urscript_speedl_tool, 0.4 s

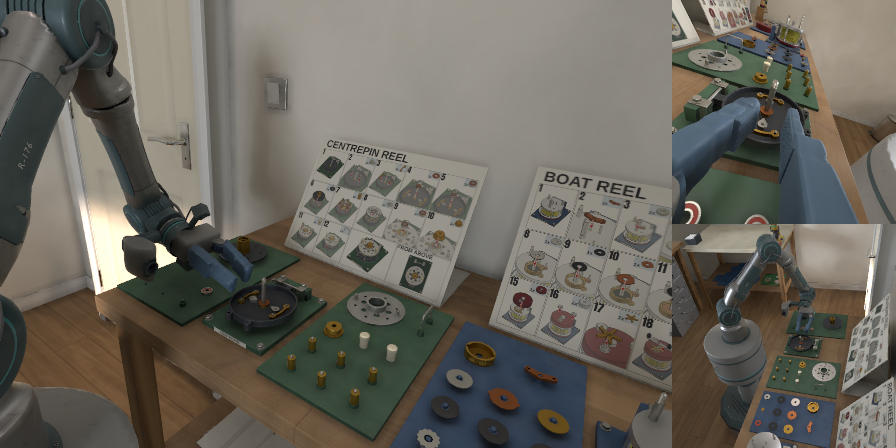R -162 367 616, 80 27 -54, -55 -4 -84, 27. Base. Camera 431, 3 37 93, 100 -7 0

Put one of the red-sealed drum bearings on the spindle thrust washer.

speedl(in_tool([-0.069, 0.021, -0.133, -0.02, -0.02, -0.01]), a=5)
rq_move(178)
set_base([0.000, 0.000, 0.000])
